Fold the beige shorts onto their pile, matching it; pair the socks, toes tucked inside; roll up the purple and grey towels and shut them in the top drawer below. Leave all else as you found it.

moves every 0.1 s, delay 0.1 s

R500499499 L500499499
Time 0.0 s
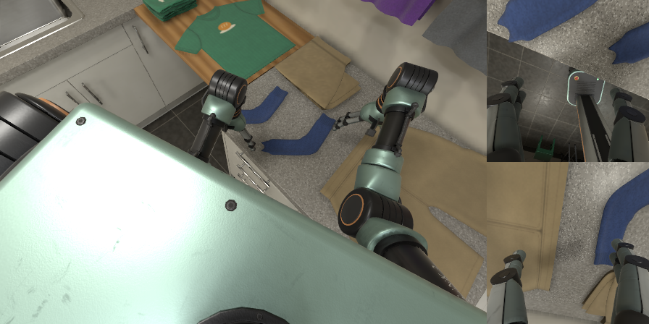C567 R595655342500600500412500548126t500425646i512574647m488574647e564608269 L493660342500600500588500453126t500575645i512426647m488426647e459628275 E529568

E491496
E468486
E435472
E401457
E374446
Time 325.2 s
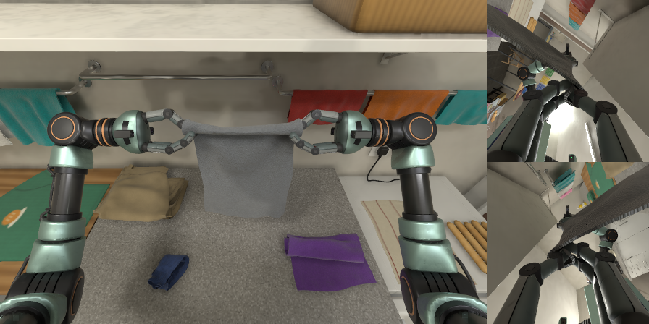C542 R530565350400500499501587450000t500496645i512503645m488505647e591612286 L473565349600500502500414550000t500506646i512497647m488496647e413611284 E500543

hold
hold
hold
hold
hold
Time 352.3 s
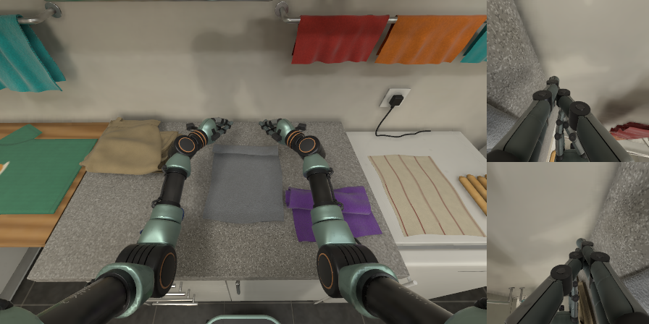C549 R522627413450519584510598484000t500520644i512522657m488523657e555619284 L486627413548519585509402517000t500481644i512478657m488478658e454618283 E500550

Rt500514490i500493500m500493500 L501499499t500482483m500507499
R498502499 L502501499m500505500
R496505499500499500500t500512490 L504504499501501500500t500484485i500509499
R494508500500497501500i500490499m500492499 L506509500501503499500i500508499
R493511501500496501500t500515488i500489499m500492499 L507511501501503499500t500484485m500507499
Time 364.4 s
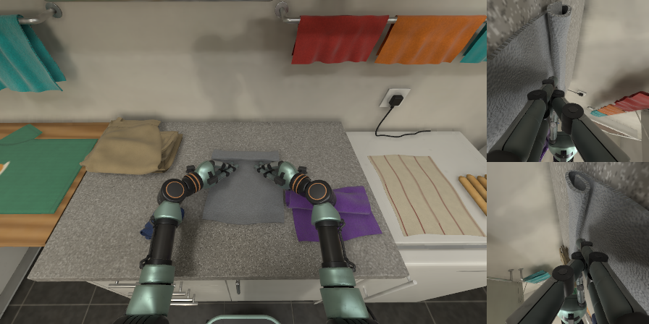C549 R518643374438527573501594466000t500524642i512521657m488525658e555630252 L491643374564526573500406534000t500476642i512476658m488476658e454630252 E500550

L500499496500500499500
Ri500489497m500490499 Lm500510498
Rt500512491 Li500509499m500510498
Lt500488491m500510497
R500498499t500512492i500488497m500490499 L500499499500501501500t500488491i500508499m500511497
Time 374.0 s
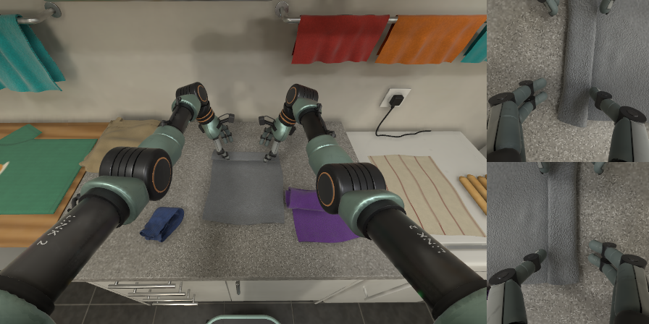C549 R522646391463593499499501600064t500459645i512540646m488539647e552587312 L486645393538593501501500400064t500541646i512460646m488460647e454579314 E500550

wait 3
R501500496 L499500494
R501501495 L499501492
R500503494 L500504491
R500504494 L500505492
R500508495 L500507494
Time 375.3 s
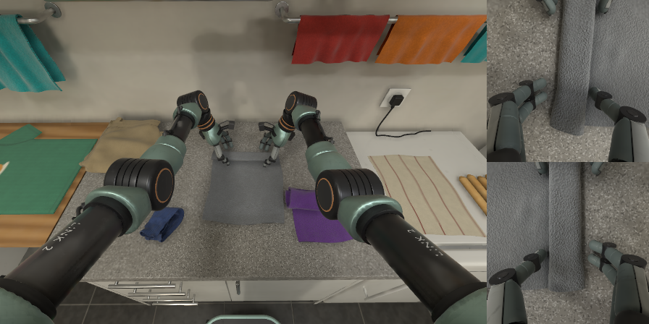C549 R522650390463593499499501600064t500459645i512540646m488539646e553590311 L487651391538593501501500400064t500541646i512460646m488460646e455584312 E500550

Rm500502500 L499499497
hold
Rt500504500i500496500m500496500 Lt500496500i500504500m500504500
R500500497t500512500i500488500m500488501 L500499496t500488500i500512500m500512500
R500500495t500512500i500488500 L500499495t500488500i500512500
R500500493t500512500i500488500m500488500 L500499494t500488500i500512500m500512500
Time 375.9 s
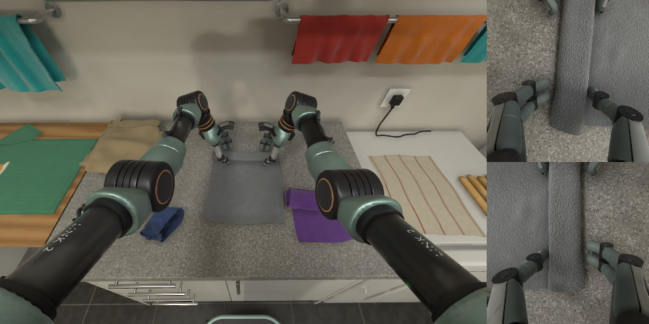C549 R522650389463593499499500600047t500468646i512531647m488533647e552590310 L486651391538593501501500400047t500532646i512469647m488468647e455586311 E500550

R500501493t500512500i500488500m500488500 L500499493t500488500i500512500m500512500
R500501493t500512500i500488500m500487500 L500499493t500487500i500512500m500512500
R500500493t500511500i500488500m500488500 L500499494t500489500i500512500m500512500
R500501493t500506500i500495500m500489500 L500499494t500494500i500505500m500505500
R500501494t500505500i500495500m500494500 L500499494t500496500i500505500m500506500
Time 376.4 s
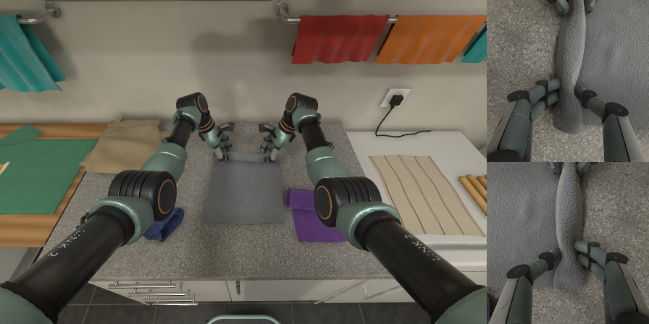C549 R522650387463593499499500600017t500483646i512516647m488518647e552594308 L486651388538593501501500400017t500517646i512484647m488482647e455591308 E500550

R500501494t500506498i500495498m500495498 L500499495t500494498i500504499m500504499
R500501493t500517493i500486495m500487495 L500499495t500486494i500510496m500511496
R500501494t500523488i500482492m500481492 L500500495t500483492i500513495m500513495
R500500494t500516492i500487495m500487495 L499499495t500492497i500506498m500507498
R500499494t500511495i500490496m500491496 L499499495
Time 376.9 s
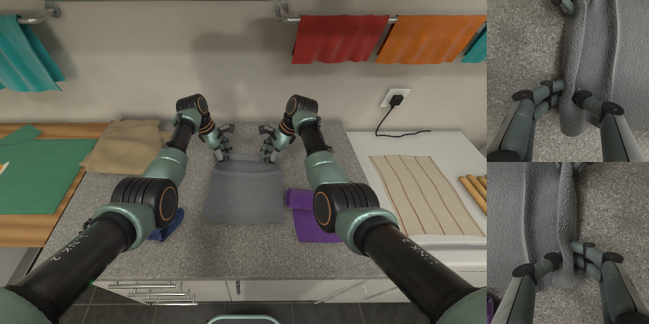C549 R522651385463593499499501600003t500491643i512511645m488512645e552597306 L487651387538593501501500400005t500511644i512490645m488487646e455594307 E500550

R501499495t500507497i500493498m500493498 L499499495
R501500495t500505498i500494498m500495498 L499499495t500493497i500504499
R501500495t500504499i500495499m500496499 L499499495
R500500495t500503499i500496499m500497499 L500499495t500494498i500503500
R500500495t500502499i500497499m500497499 L500499495t500495499i500502500m500504499
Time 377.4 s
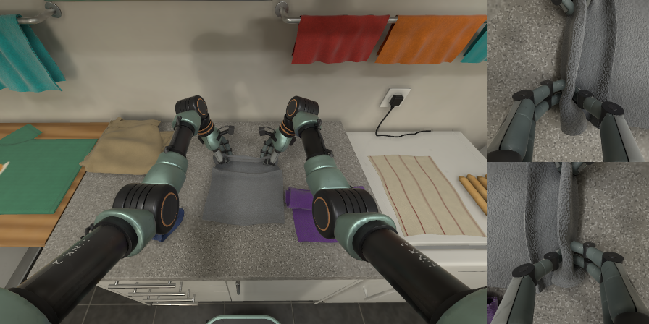C549 R522650384463593499499501600006t500489644i512511646m488513646e552599305 L487651385538593501501500400006t500511645i512489646m488486646e456596305 E500550

R500500495t500501500i500498500m500498500 L500499495t500496499m500503499
R500500495t500501500i500499500m500498500 Lt500497499i500501500
Rt500501500m500499500 Lt500498499m500502499
R500500498500500500500t500501500 Lt500499499i500501500
Ri500499500 Li500500501m500502500
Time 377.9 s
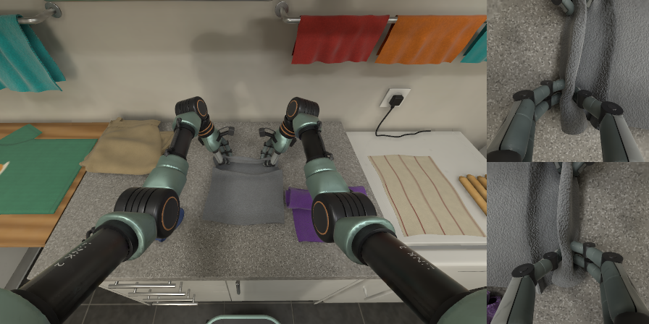C549 R522650383463593499499500600008t500488645i512512646m488514647e552600304 L487651384538593501501500400007t500512645i512489646m488486647e456597304 E500550

Lt500499500
R500500498501500500500t500501500 Li500499500m500501500
R500497500503500500500m500499500 L500496500503500500500t500499500
R500494501507500500500 L500493501507500500500
R500490502511500501500 L500490501511500499500
R500489501514500502500 L499489501514500499500
R500489500516500502500 L499490499516501498500
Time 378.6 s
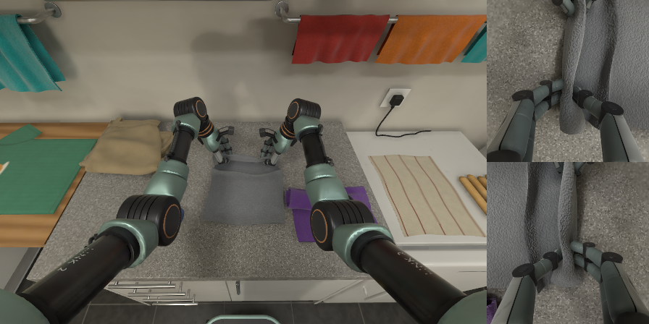C549 R522647384461591513499486599008t500488646i512512647m488514647e551607298 L486647385539591514502515401009t500512646i512487646m488486647e457604298 E500550

R500492498515499502500 L500492498516501497500
R500494499515499503500 L500494498515501497500
R500496499515499503500 L500495499515501497500
R501496498516499503500 L500496499515501497500
R501496498516499503500 L500496498515502497500
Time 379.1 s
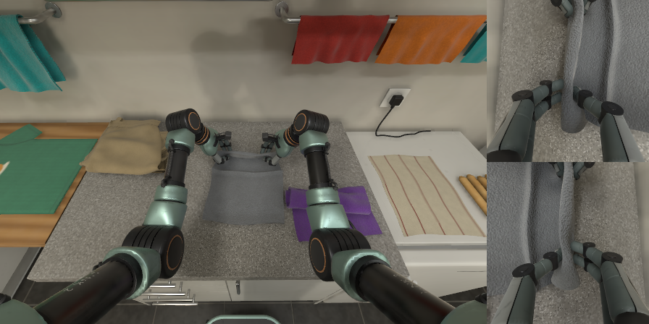C549 R522645385457584534499462592008t500488646i512512647m488514647e551616286 L486645386543583535501539408009t500512646i512487646m488486647e458615286 E500550

R500498498515499502500 L499497498514503496500
R500499498515498502500 L499499498514503495500
R500500497515498502500 L499501497515503495500
R500500496516499502500 L499501496516503496500
R500501495516499502500 L499501495516502497500
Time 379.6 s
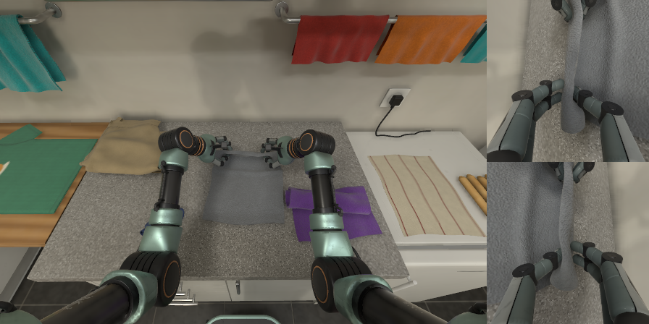C549 R522644384453570554498438579008t500488646i512512647m488514647e552623274 L486644386550568553500561421009t500512646i512487646m488486647e456622275 E500550

R500500494516499502500 L500500494516502497500
R500501494515498502500 L500501494516502498500
R500501495515498502500 L499501495516502498500
R500501496516498501500 L499501495516501499500
R501502495516498501500 L500502495516500499500
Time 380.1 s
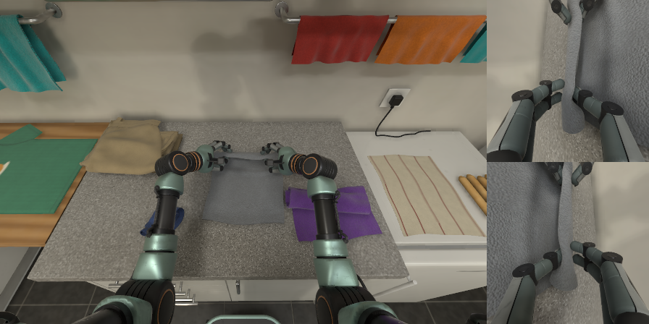C549 R522644383449549571499417556007t500488646i512512647m488514647e553628262 L486644384555547569500583444008t500512646i512487646m488486647e454627264 E500550

R501502494515498501500 L500502494516500499500
R501503494515497502500 L500503494515500500500
R500502495512498502500 L500502495512499500500
R500501497508499501500 L500501497509499500500
R500500498505499500500
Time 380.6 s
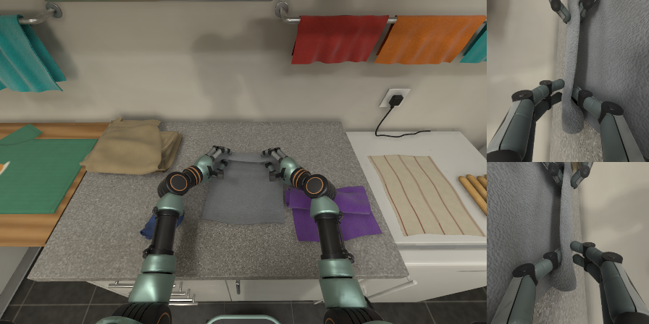C549 R522645381445531578499407537007t500488646i512512647m488514647e556630256 L486645382554531578500593463008t500512646i512487646m488486647e454629257 E500550

hold
R500500499
hold
hold
R500499499t500497500i500502500m500501500 L500499499t500502500i500498500m500499500
Rt500492500i500507500m500505500 L500498499t500508500i500494500m500495500
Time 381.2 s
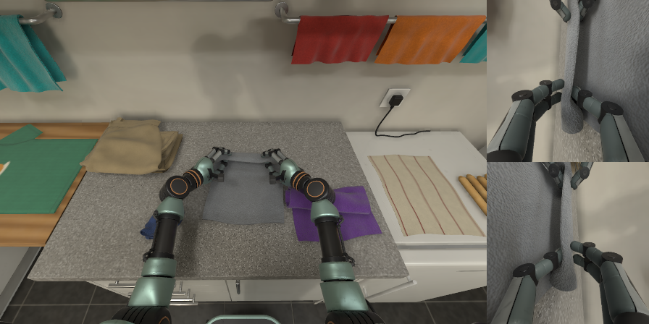C549 R522645381445529578499406534007t500488645i512512647m488514647e556630256 L486645382554529579500594465009t500512645i512487646m488485647e454629257 E500550

Rt500489500i500510500m500508500 Lt500511500i500491500m500493500
Rt500489500 Lt500510500m500494500
Rt500490500 Lt500509500
Rt500491500 Lt500507500
Lt500507500
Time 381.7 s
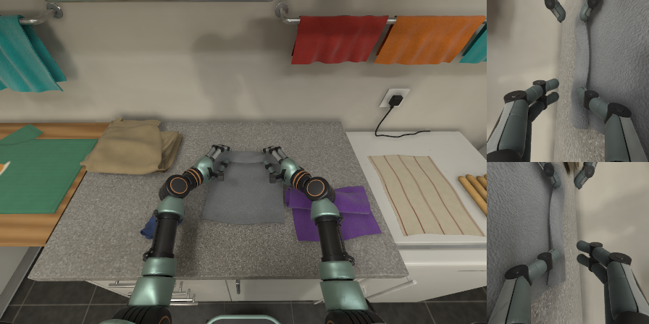C549 R522644382445529578499406534026t500479645i512522647m488522647e556630256 L486644383554529579500594466026t500522645i512478646m488478647e455629257 E500550

Rt500493500
R500503498500500500500
L500503498
R500503498t500495501
R501503498 L499502498
R504503497 L496502498
